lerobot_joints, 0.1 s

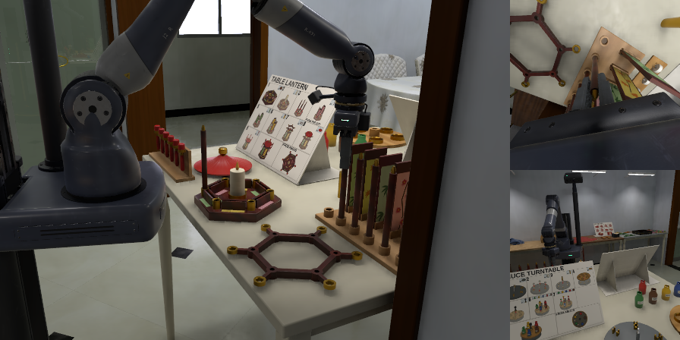R joints -3 47 74 0 59 32, 577 30 166, 0 -1 -100, 47 88 0, 13. Torso joints 541. Base. Camera 216 -892 483, 16 93 -33, 99 -16 1
{"j1.pos": -3.4, "j2.pos": 46.5, "j3.pos": 74.4, "j4.pos": -0.3, "j5.pos": 59.0, "j6.pos": 31.8, "grip.pos": 12, "t1.pos": 541.0, "forward.pos": 0.0, "left.pos": 0.0, "turn_left.pos": 0.0}

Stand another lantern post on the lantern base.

{"j1.pos": -3.4, "j2.pos": 45.9, "j3.pos": 74.2, "j4.pos": -0.4, "j5.pos": 59.8, "j6.pos": 31.8, "grip.pos": 6, "t1.pos": 541.1, "forward.pos": 0.2, "left.pos": -0.2, "turn_left.pos": 0.0}
